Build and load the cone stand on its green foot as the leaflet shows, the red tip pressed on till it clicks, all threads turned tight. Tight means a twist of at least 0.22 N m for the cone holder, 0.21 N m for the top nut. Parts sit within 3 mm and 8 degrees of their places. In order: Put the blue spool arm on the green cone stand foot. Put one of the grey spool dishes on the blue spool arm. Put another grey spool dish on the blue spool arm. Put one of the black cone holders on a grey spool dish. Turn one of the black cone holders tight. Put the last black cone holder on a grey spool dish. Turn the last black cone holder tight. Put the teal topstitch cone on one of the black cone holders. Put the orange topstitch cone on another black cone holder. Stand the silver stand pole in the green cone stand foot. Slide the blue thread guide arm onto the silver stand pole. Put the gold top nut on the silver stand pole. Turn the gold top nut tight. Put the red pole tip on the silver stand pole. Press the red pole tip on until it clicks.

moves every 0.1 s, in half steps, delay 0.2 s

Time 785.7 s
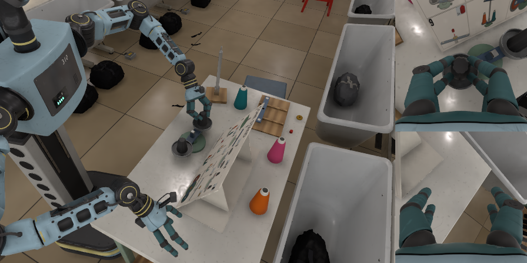C548 R490705329561577482518464408105t518439631i519561631m481561631r481439631e391650300 L511715463536575444417499445021t519518630i519481630m481478631r481519631e437636534

Li501513496m501517494r501484494
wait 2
Lt500496498i500507498m500509497r500492497
Lt500501500i500500499m500499500r500499500
Lt500502500i500498500m500498500r500502500
Lt500504500i500496500m500496500r500504500
Lt500511500i500489500m500490500r500510500
Lt500521500i500481500m500483500r500520500
Lt500516501i500485501m500487500r500515500
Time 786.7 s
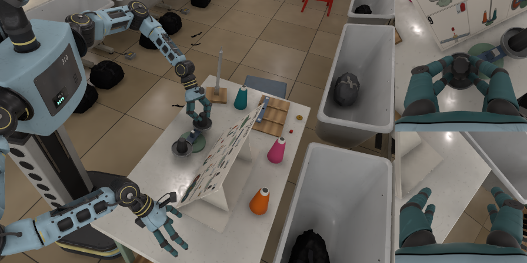C548 R490705329561577482518464408105t518439631i519561631m481561631r481439631e391650300 L510715463536575444417499445028t519522630i519478630m481475631r481523631e437636534

Lt500508500m500493500r500509500
Li500497500
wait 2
L497498501
L494490506
L485474518
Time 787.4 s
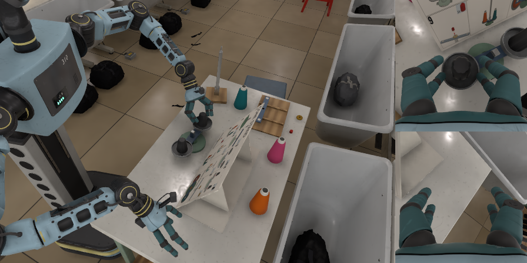C548 R490705329561577482518464408105t518439631i519561631m481561631r481439631e391650300 L510715463536575444417499445061t519539631i519461631m481461631r481539631e437636534

L483464519507500505500
L487464512517498512500
L496472501529496521500
L505480491534496525500
L509482486537496528500
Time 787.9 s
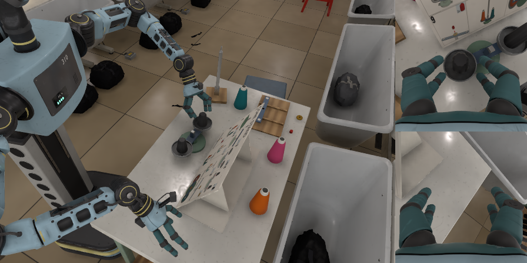C548 R490705329561577482518464408105t518439631i519561631m481561631r481439631e391650300 L508709466531582453417498444061t519539631i519461631m481461631r481539631e435633536

L511482487537496526500
L509480486537494526500e561478447
L507478487537494526500e561478441
L507474487537494526500e561474437
L507472487537494526500
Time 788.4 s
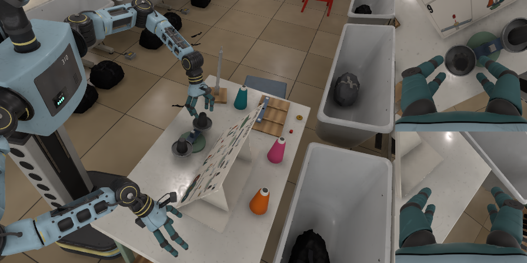C548 R490705329561577482518464408105t518439631i519561631m481561631r481439631e391650300 L510706464515596477420498440061t519539631i519461631m481461631r481539631e447630527

L507480487534496523500
L503496491531496520500
L501510492522498514500
hold
hold
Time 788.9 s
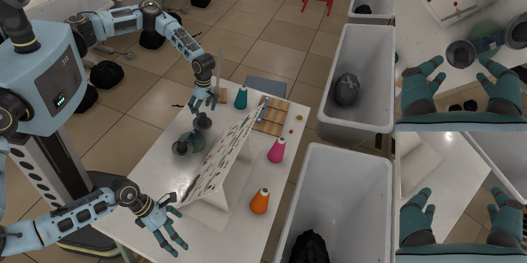C548 R490705329561577482518464408105t518439631i519561631m481561631r481439631e391650300 L511705462500600499422500438061t519539631i519461631m481461631r481539631e457627514

L497500501
hold
hold
hold
hold
L498508499t500498500i500503500m500503500r500497500
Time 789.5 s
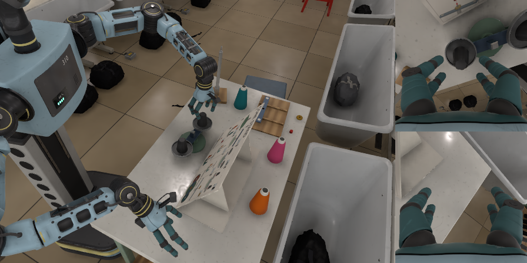C548 R490705329561577482518464408105t518439631i519561631m481561631r481439631e391650300 L511705462500600500422500438061t519539631i519461631m481461631r481539631e457627512

L497516501t500494500i500509499m500509499r500491499
L497526501t500498500i500503500m500503500r500497500
L499530502t500493499i500509499m500509499r500491499
L500532500t500499500i500499500m500499500r500500501
L498532499m500499500r500501500
L498532499i500497501
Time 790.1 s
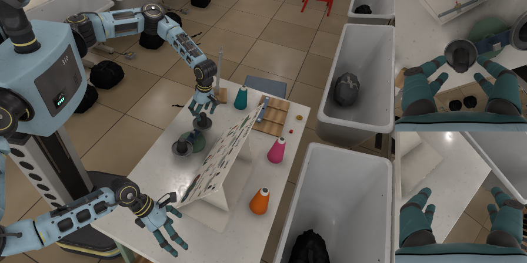C548 R490705329561577482518464408105t518439631i519561631m481561631r481439631e391650300 L511709462500600500422500438048t519533630i519469630m481469631r481532631e458629511

L497532501500494500500
L497522501500460500500
L500512500501424498500e503502492
L500502500501394498500e502496494
L497500501501384498500
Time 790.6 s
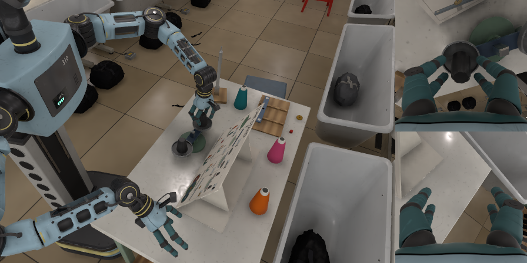C548 R490705329561577482518464408105t518439631i519561631m481561631r481439631e391650300 L511716462500600500434500425052t519534631i519466631m481467631r481534631e458632510

L497498501500380500500
L497500501500380500500
L497498501500378500500e501498498
L497500501500386500500
L498504499500418500500
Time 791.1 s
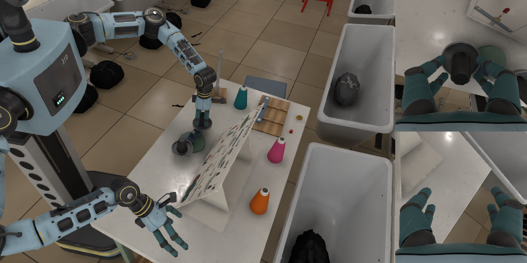C548 R490705329561577482518464408105t518439631i519561631m481561631r481439631e391650300 L511716462500600500505500400052t519534631i519466631m481467631r481534631e459632510

L497512501500456500500
hold
hold
hold
hold
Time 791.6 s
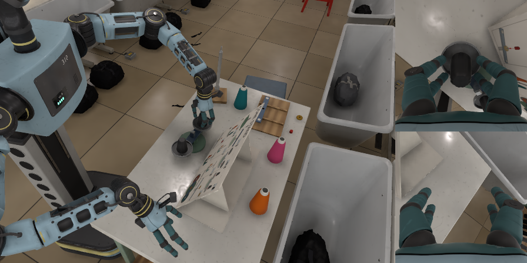C548 R490705329561577482518464408105t518439631i519561631m481561631r481439631e391650300 L511717462500600500549500413052t519534631i519466631m481467631r481534631e459632509

Lt500495500i500505500m500505500r500495500
hold
Lt500495500i500505500m500505500r500495500
Lt500495500i500505500m500505500r500495500
Lt500495500i500505500m500505500r500495500
Lt500495500i500506500m500505500r500495500
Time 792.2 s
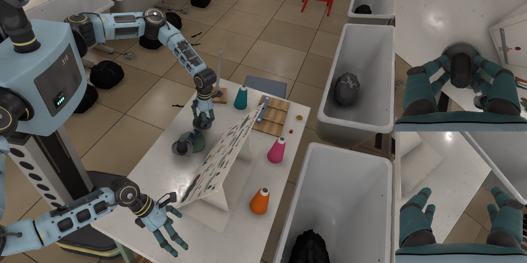C548 R490705329561577482518464408105t518439631i519561631m481561631r481439631e391650300 L511717462500600500548500413041t519528631i519471631m481472631r481529631e459632509

Lt500495500i500506500m500505500r500495500
Lt500496500i500506500m500505500r500495500
Lt500496500i500506500m500505500r500496500
Lt500496500i500506500m500505500r500496500
Lt500496500i500501500m500505500r500496500
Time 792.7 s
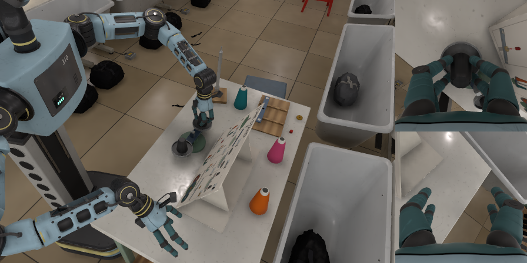C548 R490705329561577482518464408105t518439631i519561631m481561631r481439631e391650300 L511717462500600500548500413023t519520631i519480632m481480631r481520631e459632509

Lt500501500m500499500r500496500
Lt500497499i500508498m500506498r500495499
Lt500493498i500515495m500512496r500490497
Lt500492497m500513495r500490496
Lm500511496r500489496
L498500499500524500500i500512496
L498500499500564500500m500510497
L498498499500604500500e501498496
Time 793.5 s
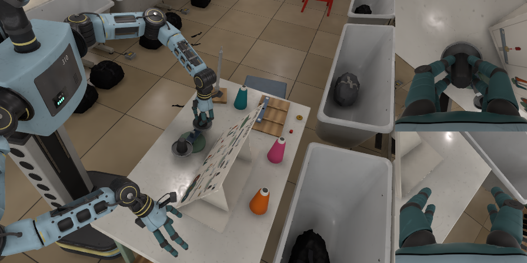C548 R490705329561577482518464408105t518439631i519561631m481561631r481439631e391650300 L511718462500600500543500410020t519518630i519482631m481482631r481519631e459632509

L498498499500626500500
L498498499500634500500t499492498i500515495m500513496r500487496
L498500499500634500500i500516494m500514495r500485495
L497498501500634500500t499491497i500517493m500515494r500485494e501498498
L497498501500634500500
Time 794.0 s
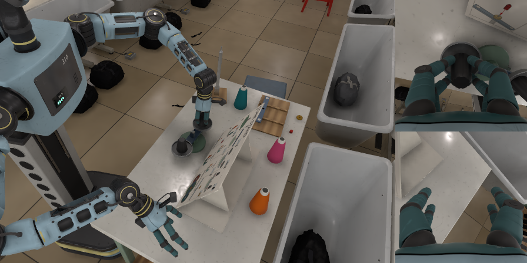C548 R490705329561577482518464408105t518439631i519561631m481561631r481439631e391650300 L511718462500600501465500406020t519518630i519482631m481482631r481519631e459633509

L497498501500636500500
L498500499500636500500
L497500501500636500500e500504500
L497498501499634502500
L497498501499634502500e501500498
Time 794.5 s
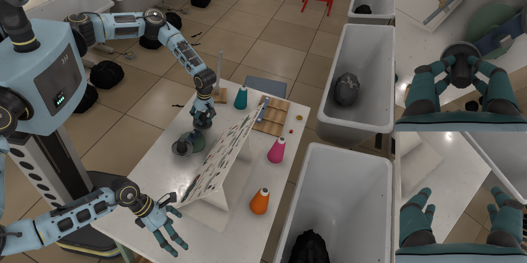C548 R490705329561577482518464408105t518439631i519561631m481561631r481439631e391650300 L511718462500600500401501486019t519518630i519482631m481482631r481518631e459633509

L498498499500634500500
L498498499500634500500
L497498501500634500500e501498496
L497498501500634500500
L497498501500636500500
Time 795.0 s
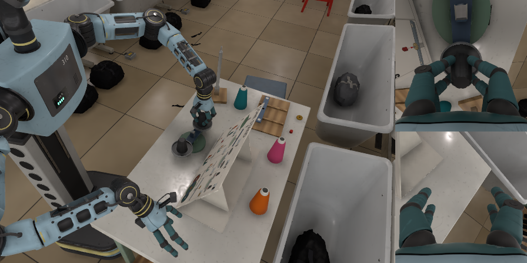C548 R490705329561577482518464408105t518439631i519561631m481561631r481439631e391650300 L511718462500600500426500567019t519518630i519483631m481482630r481519631e458633510

L499500502500636500500
L499500502500636500500e505498493
L499498502500634500500
L497498501500634500500
L497498501500634500500
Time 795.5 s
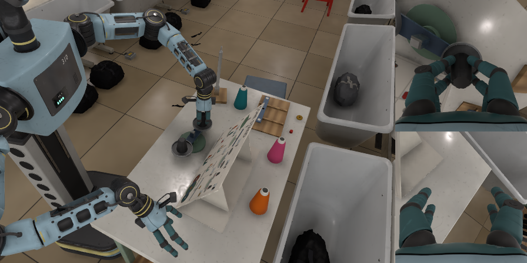C548 R490705329561577482518464408105t518439631i519561631m481561631r481439631e391650300 L511718462500600500524500597019t519518630i519483631m481482631r481518630e459633509

L497498501501636498500
L499498502501636498500e501500498
L499498502501636498500
L499498502500634500500
L497498501500634500500e504500495
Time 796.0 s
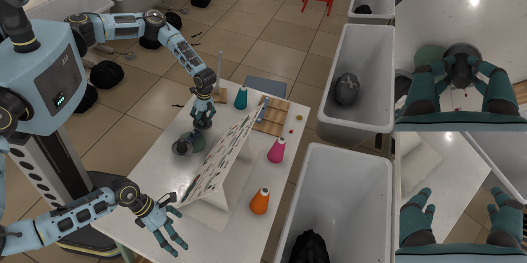C548 R490705329561577482518464408105t518439631i519561631m481561631r481439631e391650300 L511718462500600500594500534019t519518630i519482631m481482631r481518630e458633510

L497498501500634500500
L498498499501634498500
L498498499501612498500
L498498499500570500500
L497498501500532500500
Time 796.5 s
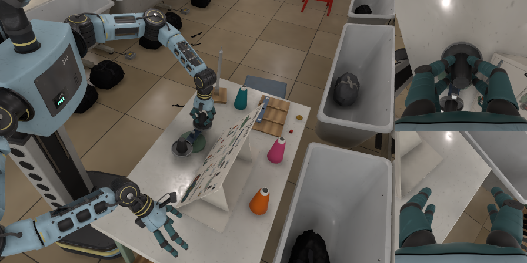C548 R490705329561577482518464408105t518439631i519561631m481561631r481439631e391650300 L511718462500600500588500452019t519518630i519483631m481482630r481519630e458634510

Lt500493498i500514495m500512496r500487495
Lt500495499i500511496m500510497r500490497
hold
Lt499496499i500509497m500507498r500492497
Lt500498499i500503499m500503499r500497499
Lt500501500i500499500m500499500r500501500
